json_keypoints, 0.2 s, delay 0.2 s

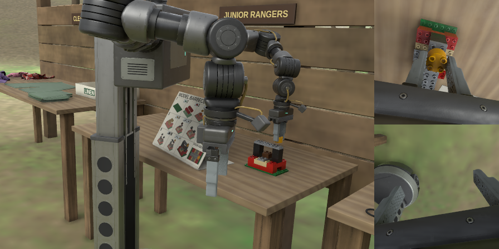R 396 -595 253, 0 0 -100, 0 -100 0, 110. L 510 203 149, 0 0 -100, -53 -85 0, 30. Base. Camera 516 -1319 541, -25 94 -23, 97 26 3
{"right": {"points": [396.5, -594.8, 372.5, 396.5, -529.6, 252.6, 396.0, -659.6, 252.5]}, "left": {"points": [509.2, 203.4, 268.9, 496.1, 181.8, 148.9, 522.9, 224.5, 148.9]}, "base": [0.0, 0.0, 0.000]}

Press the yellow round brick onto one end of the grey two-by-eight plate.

{"right": {"points": [396.5, -594.7, 372.6, 396.5, -529.6, 252.7, 396.0, -659.6, 252.5]}, "left": {"points": [509.5, 203.3, 256.3, 504.5, 194.5, 136.3, 515.1, 211.4, 136.3]}}
